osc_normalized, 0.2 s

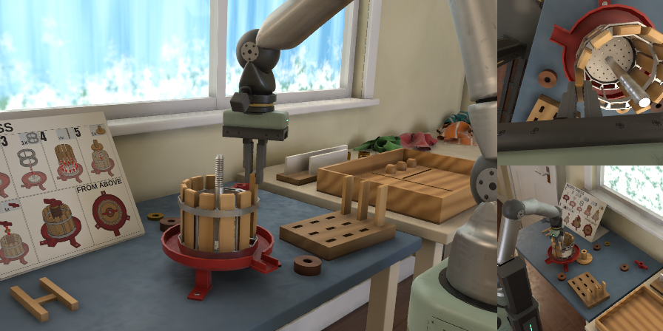R 128 -413 196, 0 1 -100, 50 -87 -1, 9. Base. Camera 787 207 434, -70 -67 -23, -70 71 3

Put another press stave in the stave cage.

[-0.001, 0.004, -0.118, 0.000, 0.000, 0.000, 1.00, 0.000, 0.000, 0.000]
